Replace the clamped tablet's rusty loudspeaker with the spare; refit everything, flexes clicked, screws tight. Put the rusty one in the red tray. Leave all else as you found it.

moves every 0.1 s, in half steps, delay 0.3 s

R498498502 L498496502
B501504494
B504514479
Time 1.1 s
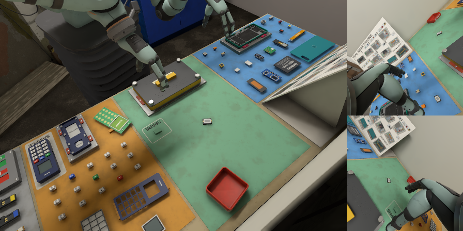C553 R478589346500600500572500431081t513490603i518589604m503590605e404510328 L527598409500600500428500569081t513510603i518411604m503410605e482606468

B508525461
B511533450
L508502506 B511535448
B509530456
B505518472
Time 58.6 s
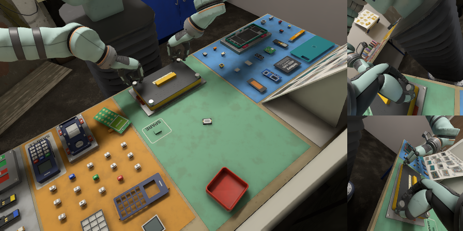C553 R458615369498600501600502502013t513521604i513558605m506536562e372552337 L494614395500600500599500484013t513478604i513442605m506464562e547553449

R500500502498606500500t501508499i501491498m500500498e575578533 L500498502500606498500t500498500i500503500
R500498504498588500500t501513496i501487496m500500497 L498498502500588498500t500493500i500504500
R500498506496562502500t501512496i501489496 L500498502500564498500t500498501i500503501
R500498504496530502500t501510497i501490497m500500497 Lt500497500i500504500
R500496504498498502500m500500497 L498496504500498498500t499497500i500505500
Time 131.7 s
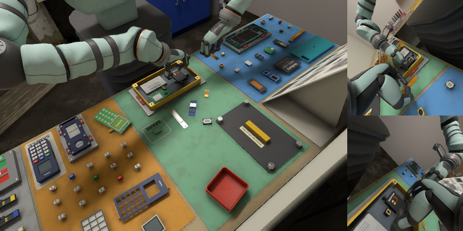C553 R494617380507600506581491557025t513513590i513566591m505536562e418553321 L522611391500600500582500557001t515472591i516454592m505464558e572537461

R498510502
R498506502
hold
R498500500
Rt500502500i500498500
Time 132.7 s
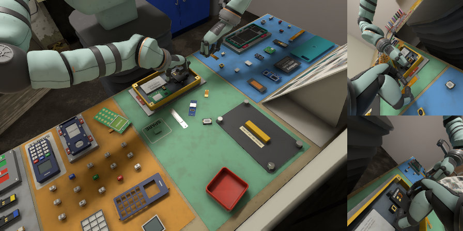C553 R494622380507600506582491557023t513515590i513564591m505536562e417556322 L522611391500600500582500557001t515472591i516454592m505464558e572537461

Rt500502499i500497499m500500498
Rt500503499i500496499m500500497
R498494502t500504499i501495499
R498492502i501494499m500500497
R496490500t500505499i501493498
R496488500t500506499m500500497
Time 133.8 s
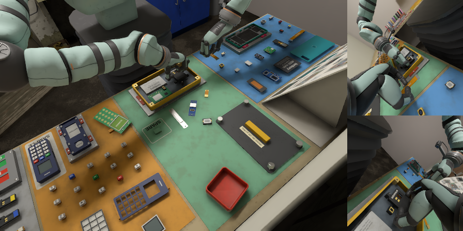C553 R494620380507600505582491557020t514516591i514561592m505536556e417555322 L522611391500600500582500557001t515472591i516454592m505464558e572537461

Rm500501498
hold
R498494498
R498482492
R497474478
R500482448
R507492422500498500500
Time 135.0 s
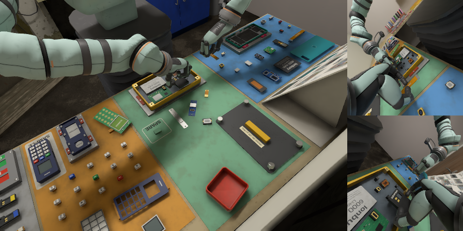C553 R498615363507600506581491558020t514516591i514561592m505537553e418542320 L521611390500600500582500557001t515472591i516454592m505464558e572537461

R627520513
R579530513
R528534507498500498500
R502528504
R496518502500500498500t500505499i501494498
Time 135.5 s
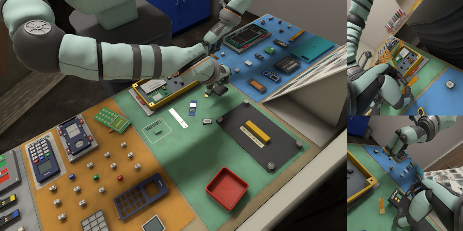C553 R530618359506600506580492559020t514516591i514561592m505537553e442554333 L522611391500600500582500557001t515472591i516454592m505464558e572537461

Rt500502499i500498499
R498500502t500499500i500501500
Rt500498500i500502500
Rt500497500i500502500
Rt500496500i500504500m500500501
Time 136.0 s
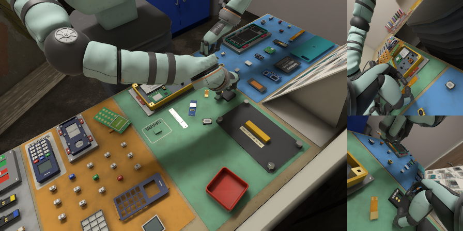C553 R532624359507600506580491559020t514516591i514561592m505537553e443558335 L521611391500600500582500557001t515472591i516454592m505464558e572537461

Rt500498500m500499505
Rm500499506
Rm500499506
Rm500500505
hold
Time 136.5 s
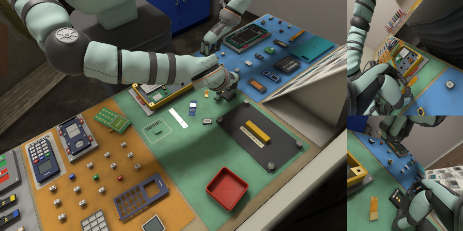C553 R532624360507600505580491559026t514512591i514565592m505537556e443559335 L522611391500600500582500557001t515472591i516454592m505464558e572537461

hold
R496478502
R494462500500498500500t500503499i500497499m500500501
R484454499500486500500t501509499i500494499e493474486
R470456497498474500500t501510500
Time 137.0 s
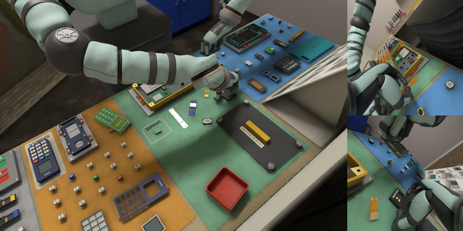C553 R532624360507600506580491559026t513512591i514565592m505536562e443557334 L522611391500600500582500557001t515472591i516454592m505464558e572537461

R456472496498458502500i501495500
R446488496498446504500t500501500i501495500
R440496500498440502500t500498500
R438496506498438502500t500499500i500498500 Lt501494497i501503499
R441498516498438502500t500501500
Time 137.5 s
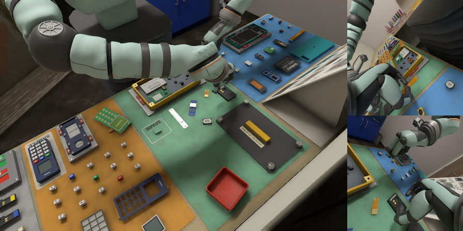C553 R525615359505600505563493577013t514522591i514559591m505536563e439554331 L522611391500600500582500557001t515472591i516454592m505464558e572537461

R441498524496438502500t500501499i500497499m500500499e508496504
R443498534496438502500t500502500i500500501m500501500e512492506
R444498542496440502500t500502500i500499500m500500499
R446498552496440502500t500501500i500501500m500500501
R446498560498438500500 Lt500496498i500505497
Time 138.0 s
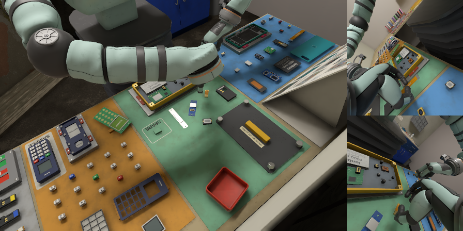C553 R509615363501600504511496599011t514522590i515555591m505536562e439555331 L522611391500600500582500557000t515471590i516453593m505464558e572537461

R449500566498438500500i500501500
R451500566496442500500
R464508547498460500500
R481516527500478500500
R490512510
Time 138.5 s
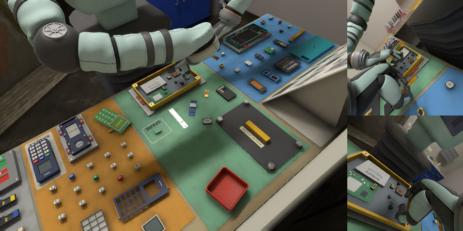C553 R496615378500600501455499589011t514523590i515556591m505536563e444555334 L522611391500600500582500557000t515471590i515453593m505464558e572537461

hold
hold
hold
R498506502
R498514502500502500500
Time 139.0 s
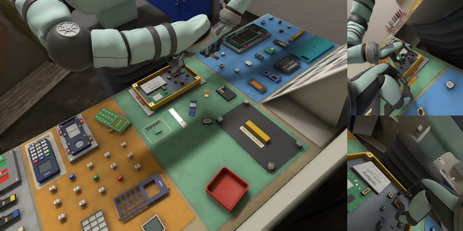C553 R492618383500600500442500582011t514523590i515556591m505537563e445556336 L522611391500600500582500557000t515471590i515453593m505464558e572537461

R498516500
R496514500500500500500
R496508500
R498504500
R498502500 Lt500497499i501506496
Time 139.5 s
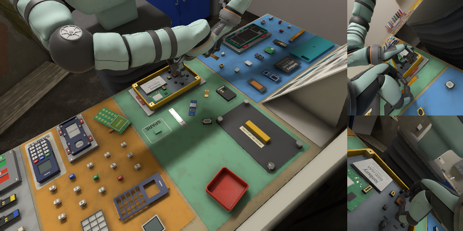C553 R492621383500600500443500582011t514523590i515556591m505537563e445559336 L522611391500600500582500557000t515471590i515453593m505464558e572537461

hold
hold
Rt500505500i500496500
hold
Ri500496500
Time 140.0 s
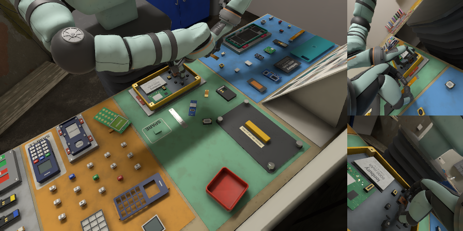C553 R492622383499600500443499582011t514523590i515556591m505536563e445560337 L522611391500600500582500557000t515471590i515453593m505464558e572537461

Rt500499500i500499500
Rt500500499i500498499m500500499
Rt501502498i501497498m500500497
hold
Rt501504499i501496499m500500497
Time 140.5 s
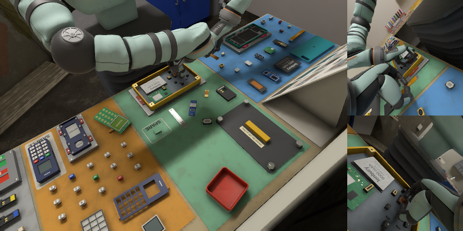C553 R492622383500600500443500582007t514525590i515553591m505536563e445560337 L522611391500600500582500557000t515471590i515453593m505464558e572537461

R498494500i500495499m500500497
R498492500t500505498i500495498
R498488500t500506497i501494497m500500497
R498486500i501493497
R496486502m500500497
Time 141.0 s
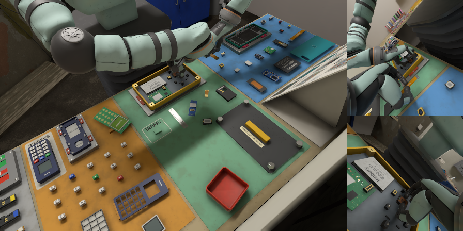C553 R492622383500600500443500582006t515525590i515552592m505537558e445559337 L522611391500600500582500557000t515471590i515453593m505464558e572537461

R496484502
R498486500m500500498
hold
Lt501497499i502507495
Rm500501499
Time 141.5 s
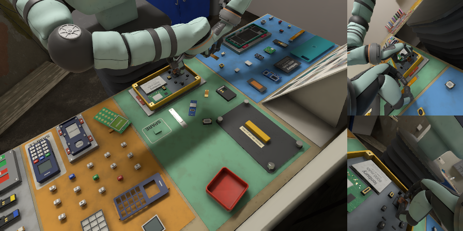C553 R492619384500600500443500582007t515525590i515552592m505537555e445558336 L522611391500600500582500557000t515471590i515453593m505464558e572537461

hold
R498488498500502500500e502488496
R500472492500504500500
R505470470502518498500
R516482437504540494500
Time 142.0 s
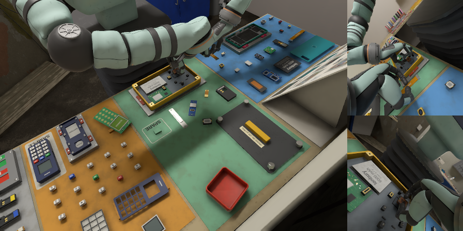C553 R492618383500600500443500582007t514525590i515552592m505538553e445556335 L522611391500600500582500557001t515473591i517455592m505464558e572537461

R523492413504554492500 Li500505497
R524496403504560490500
R524498403502562488500
R526498403500562490500
R526498405500562490500e459498484
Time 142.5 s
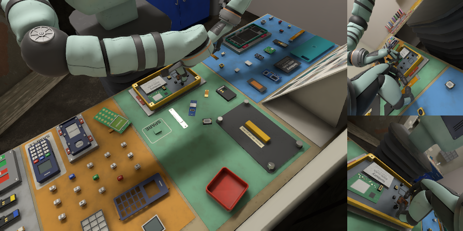C553 R497614365506600502478499598007t514525590i515552592m505538553e434555328 L522611390500600500582500557001t515473591i517455592m505464558e572537461

R526498405498562488500
R526498405496562488500
R526498405496560490500
R528496405494560490500
R528498405492562490500
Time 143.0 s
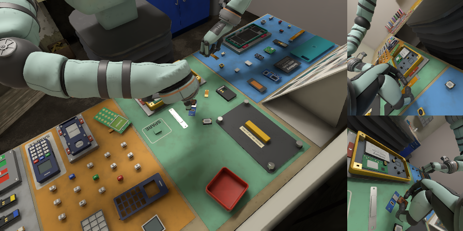C553 R504614341514599496531499595007t514525590i515552592m505538553e424555324 L522611391500600500582500557001t515473591i516455592m505464558e572537461

R528496407492562492500e502488496
R530496407492562492500e514484499
R530498407490562492500
R530498409488562494500
R531496411488560496500
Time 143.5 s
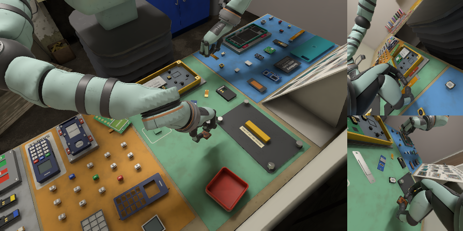C553 R512614313514597482578500562007t514525590i515552592m505538553e420554322 L521611391500600500582500557001t515473591i516455592m505464558e572537461

R531496415490558496500
R525500431490546498500
R514510459492528498500
R505512484496514498500
R502504498
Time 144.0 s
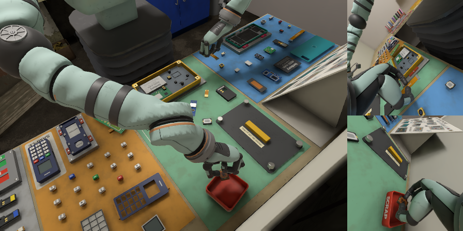C553 R519614287503595469599500511007t514525590i515552592m505538553e430550325 L522611391500600500582500557001t515473591i516455592m505464558e572537461

hold
R498498504498500500500
hold
R496496504
hold
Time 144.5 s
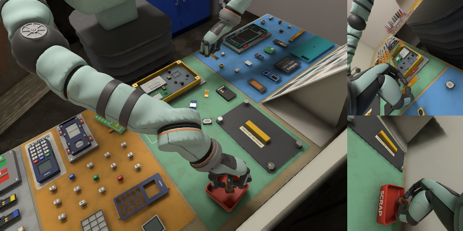C553 R521616283501594466600500501007t514525590i515552592m505538553e436552328 L522611391500600500582500557001t515473591i516455592m505464558e572537461

hold
R498508498
R500518496
R498520500 Li500504498
R496516502
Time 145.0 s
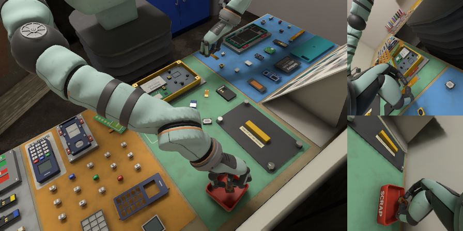C553 R521617283501594466600500501007t514525590i515552592m505538553e435551328 L522611391500600500582500557001t515473591i516455592m505464558e572537461

R496512502
R496508504500500500500t500505499i501495498
R496502504t500502499i500498499
Rt500499500i500501500
R496496502
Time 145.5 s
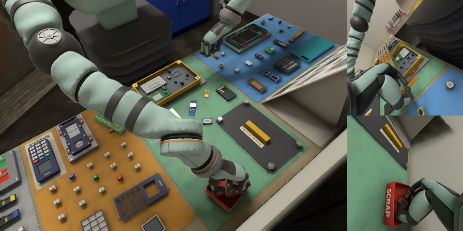C553 R521623283501594466600500501007t514525590i515552592m505538553e439556331 L522611391500600500582500557001t515473591i516455592m505464558e572537461

Rt500499500
Ri500502500m500499503
Rm500499506
hold
Rm500500504
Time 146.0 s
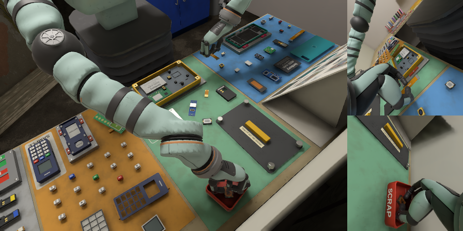C553 R521623282500594466600500501008t514524590i515553592m505538553e439557332 L522611391500600500582500557001t515473591i516455592m505464558e572537461

R496494504m500500503
R494494506m500500503
R494494504
hold
hold
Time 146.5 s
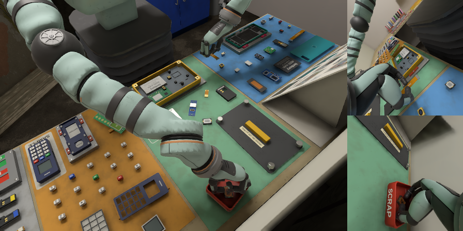C553 R521623283500594466600500501009t514524590i515554592m505536561e439556331 L522611391500600500582500557001t515473591i516455592m505464558e572537461

hold
R496476504
R496454506500502500500t500498500i499502500e487464480
R495446520504516500500
R491452538508530500500
R488470555512546500500i500501500
